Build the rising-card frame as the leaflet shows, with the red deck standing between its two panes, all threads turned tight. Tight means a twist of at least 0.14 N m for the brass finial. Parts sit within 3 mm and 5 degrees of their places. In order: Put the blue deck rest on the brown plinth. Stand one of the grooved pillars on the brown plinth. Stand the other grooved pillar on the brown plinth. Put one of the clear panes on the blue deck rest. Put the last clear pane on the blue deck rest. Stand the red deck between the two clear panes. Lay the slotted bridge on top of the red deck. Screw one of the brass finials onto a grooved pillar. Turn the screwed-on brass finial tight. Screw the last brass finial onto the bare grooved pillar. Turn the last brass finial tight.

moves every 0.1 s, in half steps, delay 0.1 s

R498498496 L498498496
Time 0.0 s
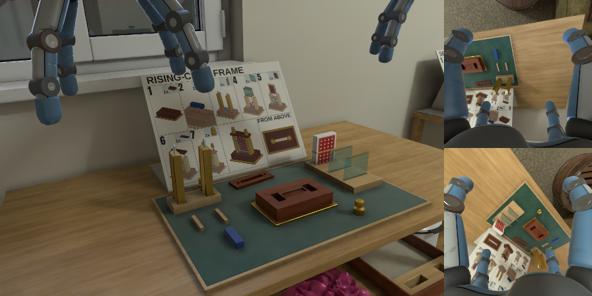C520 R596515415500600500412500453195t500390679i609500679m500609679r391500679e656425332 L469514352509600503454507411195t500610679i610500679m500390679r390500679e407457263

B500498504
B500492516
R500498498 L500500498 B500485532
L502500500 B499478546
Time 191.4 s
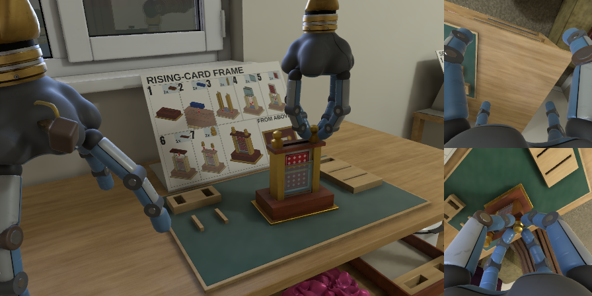C520 R542549407500600500557500418024t500478679i521500679m500522679r478500679e640462372 L451554335508600506496507400195t500610679i610500679m500390679r390500679e426498229

Rt500505500i495500500m500495500r505500500
Rt500505500m500494500
Rt500505500i495500500m500494500r505500500
Rt500500499i500500499m500499500r505500500
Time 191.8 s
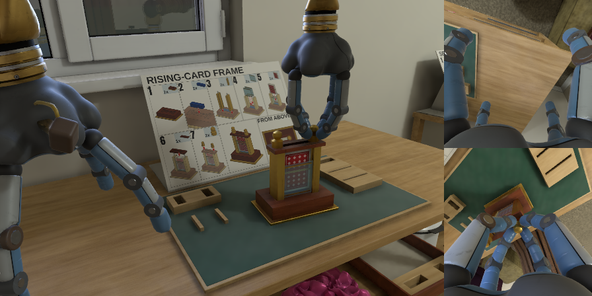C520 R542549407500600500556500417016t500483679i518500679m500518680r482500679e640463372 L451554335508600506496507400195t500610679i610500679m500390679r390500679e426498229

Rt500503498i496500498m500495497r503500498
R500500498500504500500t500507496i491500495m500490494r508500495
R500500498500536500500t500507497m500491495
R500498498500576500500i490500495m500490495r508500495
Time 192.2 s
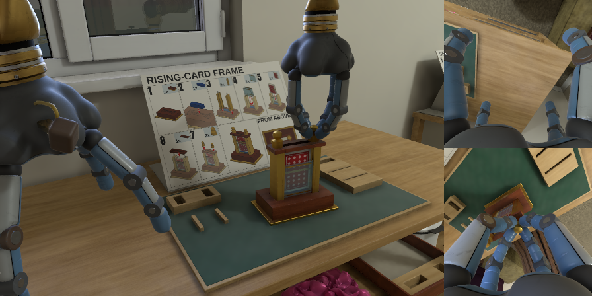C520 R542549407500600500552500415013t500484678i517500679m501516679r484500679e640463371 L451554335508600506496507400195t500610679i610500679m500390679r390500679e426498229

R498498498500598500500t500507497i489500495m499489495r509500495
R498498496500604498500t500508496i488501494m499488494r510500494
R500498496500604498500i487501493m499487493r511500494
R498500498500604500500t500509495i486501492m500486492r512500493
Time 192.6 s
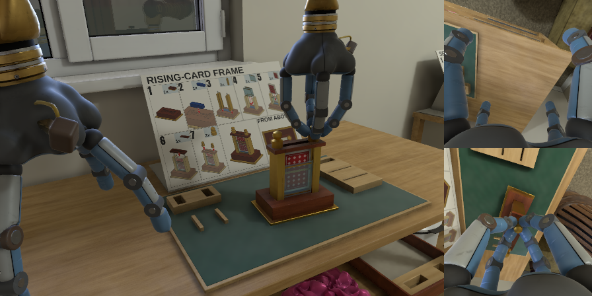C520 R542549407500600500481500402012t500484679i516500679m500516679r484500678e638473365 L451554335508600506496507400195t500610679i610500679m500390679r390500679e426498229

R498500498500604500500t500510495i485500492m500485492r514500493
R500498498500604498500t500511494i484500491m500484491r515500492
R500498498502602498500i483501491m500483490r516499491e468548464
R498498498502602498500t500512493i482501489m499481489r516499490
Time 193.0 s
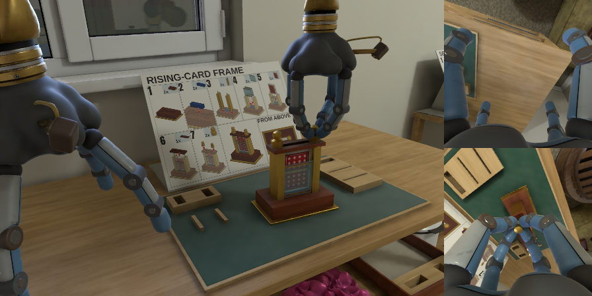C520 R542549407500600499417499445011t500485679i516500679m501516679r485500678e633486355 L451554335508600506496507400195t500610679i610500679m500390679r390500679e426498229

R498498498500604500500t500513493i481501489r517499490
R498498498500604500500i480501488m499480488r519499489
R498498498500602498500t500514492i479501487m499479487r520499488
R498498498502602498500t500515491i478501486m499477486r521499487e454534464
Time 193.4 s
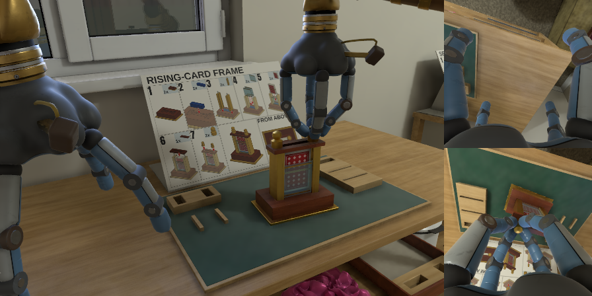C520 R542549407500600499402500521011t500485679i516500679m501516679r485500678e625497345 L451554335508600506496507400195t500610679i610500679m500390679r390500679e426498229

R500498498502604498500i477501485m499476485r522499486
R500498498500604500500t500516490i476501484r523499485
R498498498500602500500t500517490i475501484m499475484e455524471
R500498498502602498500t500518489i474501483m499474483r525499484
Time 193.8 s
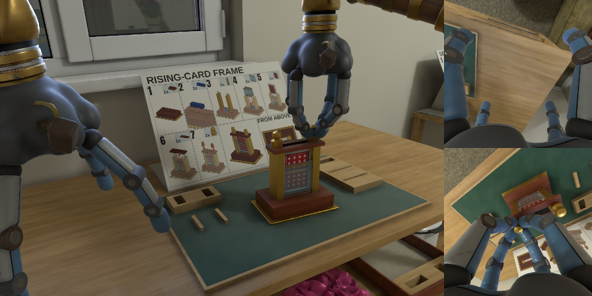C520 R542549407500600499454501589011t500485678i516500678m501515679r485500678e612506334 L451554335508600506496507400195t500610679i610500679m500390679r390500679e426498229

R500498498502604498500i473501482m499473482r526499483e462518478
R498498496500604500500t500519488i472501481m499472481r526499482
R498498498500602500500
R500498498500602500500e471508487
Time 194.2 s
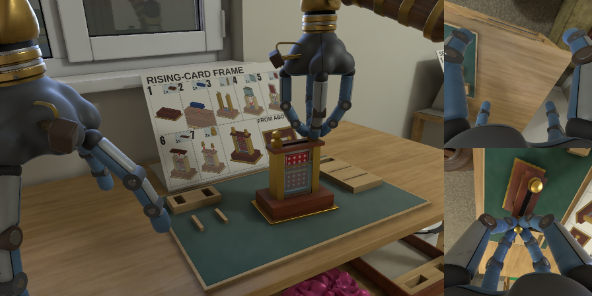C520 R542550407500600499522501597010t500485678i516500678m501515678r485500678e606509330 L451554335508600506496507400195t500610679i610500679m500390679r390500679e426498229

R500498498502604500500
R500498498502604500500
R498498498500600500500
R498498498500598500500e484500498
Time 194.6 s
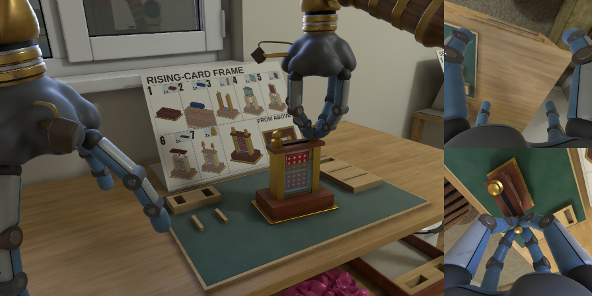C520 R542550407500600500585500553010t500485678i516499678m502515678r486501678e599511325 L451554335508600506496507400195t500610679i610500679m500390679r390500679e426498229

R500498498500598500500r525497483
R500498498500598500500
R500498498500574500500i472505481m495473482r524495483
R500498498500534500500m493473482r524493484
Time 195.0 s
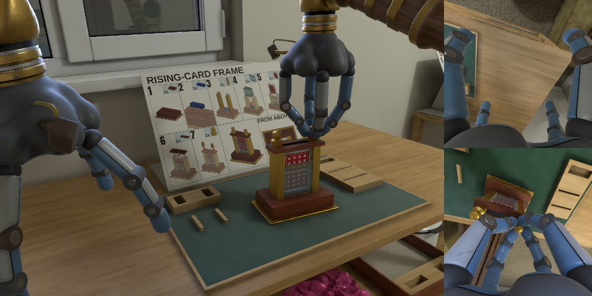C520 R542550407500600500599500484009t500486678i516496678m505515678r487503677e595512323 L451554335508600506496507400195t500610679i610500679m500390679r390500679e426498229

Ri472508482m491473483r524491484
hold
Rt501518488i472510481m490473482r524489483
R500498498500518500500
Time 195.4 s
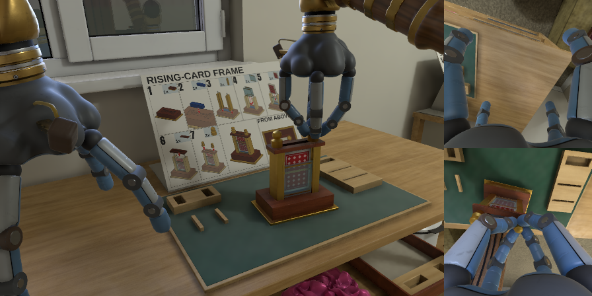C520 R542550407500600500597500476009t500485678i515496678m505514678r487504677e595512323 L451554335508599506496507400195t500610679i610500679m500390679r390500679e426498229

R500498498500544500500t501519488i472511481m489474482r524488483
R500496498500544500500t501519488
R500496498500522500500t501519488i472512481m488474482r524487483
Rt501518488i472513481m487474482r524486483
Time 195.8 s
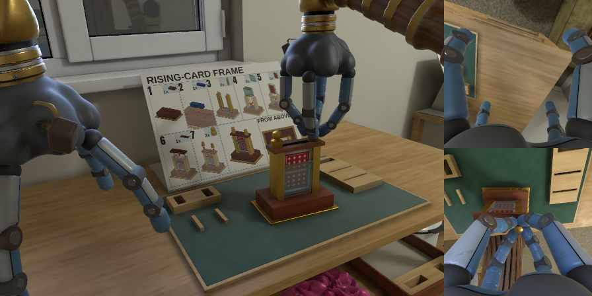C520 R542550407500600500589500455009t500486678i515496678m506514678r487504677e593512322 L451554335508599506496507400195t500610679i610500679m500390679r390500679e426498229

Rt502518488i472514481m486474482r524485483
Rt502519488
Rt502519488i472515481m485474482r524484483
Rt502519488r524483483
Rt502519488i472516481m484474482
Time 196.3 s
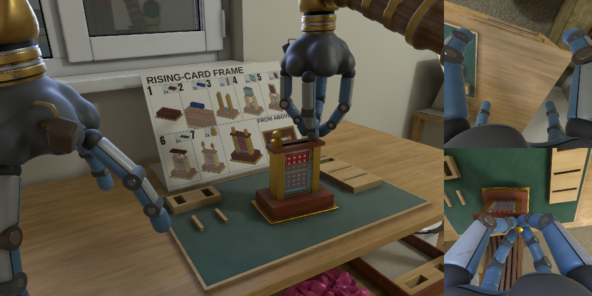C520 R542550407500600500589500455009t500486678i515496678m505514678r486503677e593512322 L451554335508599506496507400195t500610679i610500679m500390679r390500679e426498229

Rt502519488
Rt502519488i472517480r525483482
Rt502519488i472518480m483474482
Rt502519488
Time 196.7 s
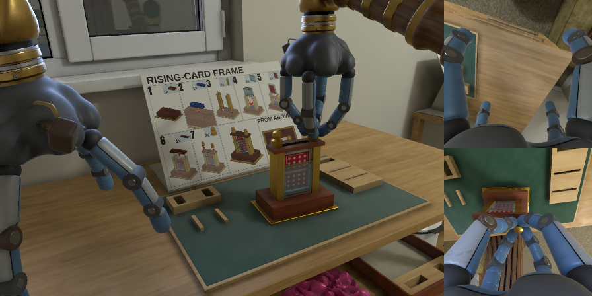C520 R542550407500600500589499455009t500486678i515496678m505514678r486503677e593512322 L451554335508599506496507400195t500610679i610500679m500390679r390500679e426498229

R502496498t502513492i478507486m488480488r518488488
R502494498t500504498i494504497m496494497r506496497
Rt500499500i501500500m500501500r499500500
Rt500499500i501501500m500501500r499500500
Rt500499499i502501499m500501499r499500499
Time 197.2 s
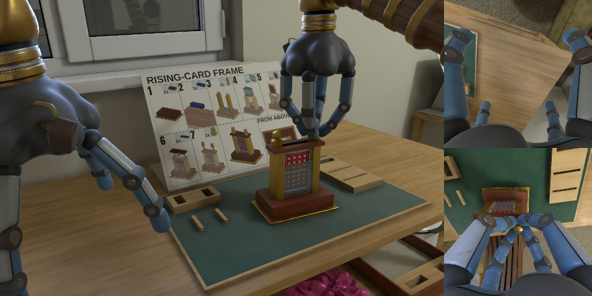C520 R542549407500600500589500454013t500484679i517495679m505516679r484504678e593512322 L451554335508599506496507400195t500610679i610500679m500390679r390500679e426498229

Rt500498499i502501499m500502499r499500499
R500494500t500494499i506501499m499507499r495499499e511496513
R498484502t500487500i513503500m496514500r487497500e529490529
R500474498t500484501i516503501m495519500r482497501e550484540
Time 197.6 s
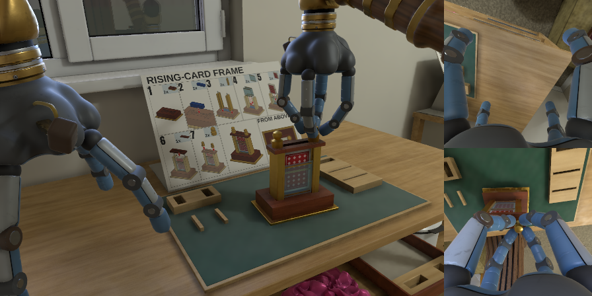C520 R542548407500600500589500454023t500479678i521497677m505521678r480503677e594512323 L451554335508599506496507400195t500610679i610500679m500390679r390500679e426498229

R505462494502498502500t500483501i518502501m497518501r481498501e567478546
R507452491506496505500t500485501i516501501m499515501r484499501e575472547
R513454477511486505500t500491500e556492502
R516462464521476508500e510524435
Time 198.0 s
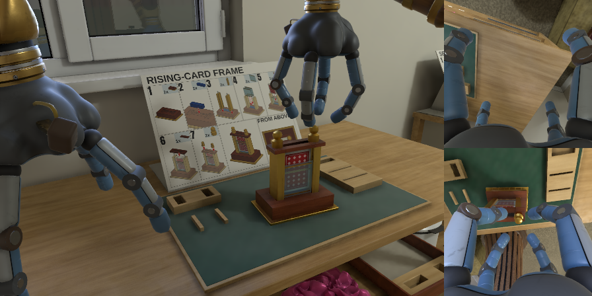C520 R543539405498600506591504458067t500456679i543499679m501543679r458500679e610508330 L451554335508599506496507400195t500610679i610500679m500390679r390500679e426498229

R512472463521476508500m499502500e480536413
R507482473514484504500r499500500
R506492485510490501500
R505496489510490501500
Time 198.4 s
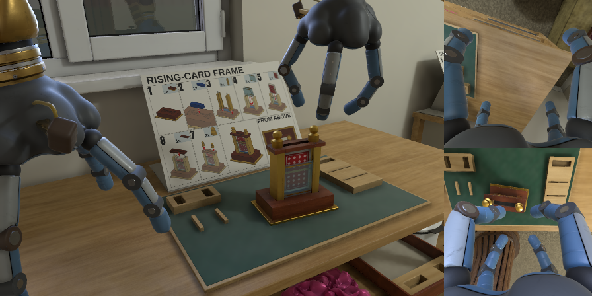C520 R545535400492598517595512471069t500456679i545499679m500545679r456500679e607514316 L451554335508599507496507400195t500610679i610500679m500390679r390500679e426498229

R508496487510490501500
R508496485508492501500
R506494485508492499500
R504492486510492499500
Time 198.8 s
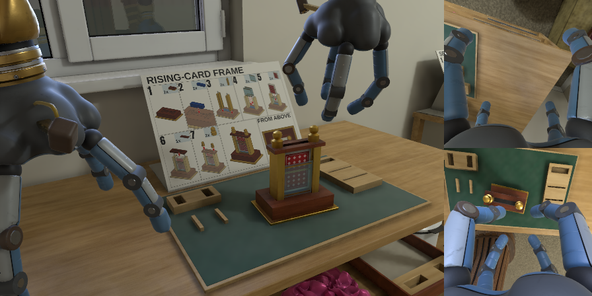C520 R546534398490597523597515479070t500456679i545499679m500545679r456500679e601517305 L451554335508599506496507400195t500610679i610500679m500390679r390500679e426498229

R504492486510492501500
R506492485512490501500
R508490481514488500500
R509492477516488498500
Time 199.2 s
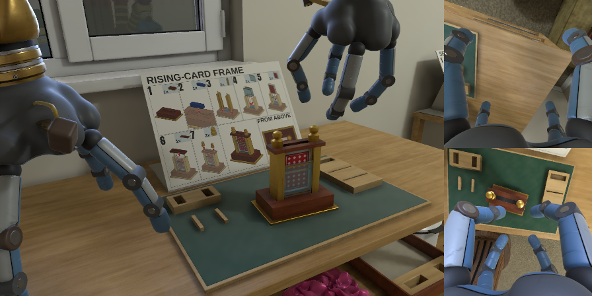C520 R547532396486594530597518488070t500456679i545499679m500545679r456500679e582518289 L451554335508599506496507400195t500610679i610500679m500390679r390500679e426498229

R511492475518488498500
R513492477518486498500
R513492477516486498500
R510492479516488500500
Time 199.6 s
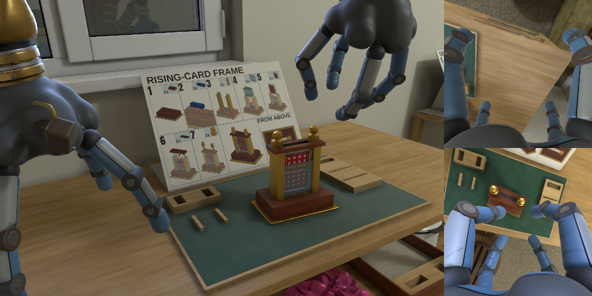C520 R549530391483590540598519501070t500456679i545499679m500545679r456500679e565514272 L451554335508599506496507400195t500610679i610500679m500390679r390500679e426498229

R508494483514490500500
R507498489
hold
R504500500
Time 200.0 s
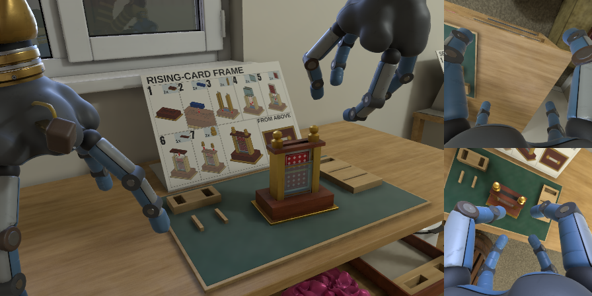C520 R550529388480587546598518508070t500456679i545499679m500545679r456500679e561511261 L451554335508599506496507400195t500610679i610500679m500390679r390500679e426498229

hold
hold
hold
R504500498
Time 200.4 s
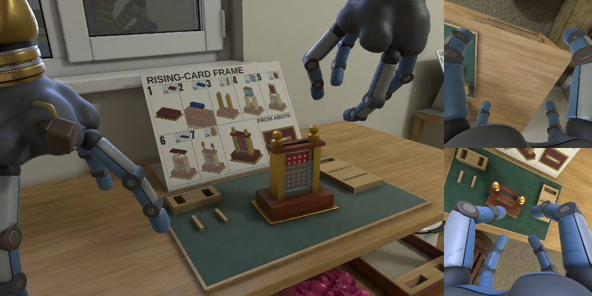C520 R550529389480587546598518508070t500456679i545499679m500545679r456500679e561511261 L451555335508599506496507400195t500610679i610500679m500390679r390500679e426498229

hold
hold
hold
hold
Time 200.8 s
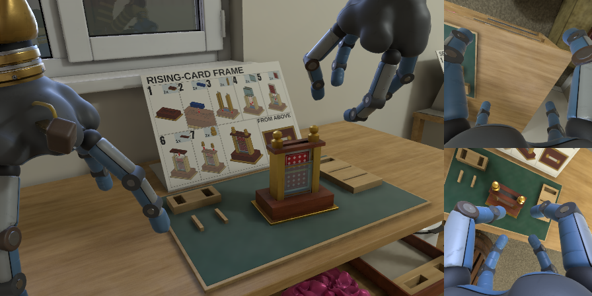C520 R550529389480587546598518508070t500456679i545499679m500545679r456500679e561511261 L451554335508599506496507400195t500610679i610500679m500390679r390500679e426498229

hold
hold
hold
hold
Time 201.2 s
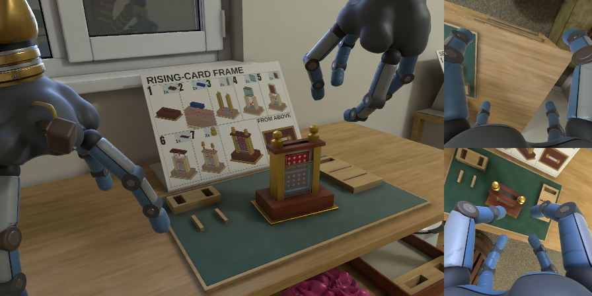C520 R550529389480587546598518508070t500456679i545499679m500545679r456500679e561511261 L451554335508599506496507400195t500610679i610500679m500390679r390500679e426498229

done
